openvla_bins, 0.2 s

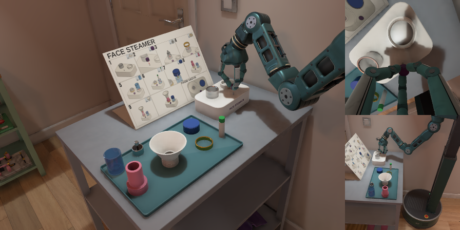R 231 -116 1044, 9 83 55, 89 18 -41, 16, tips 0 -13 150, 16 9 152, -15 9 152. Base. Camera 601, -9 -83 -55

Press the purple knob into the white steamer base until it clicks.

128 128 128 128 128 128 66 128 128 128 128 128 128 128 129 127 128 128 128
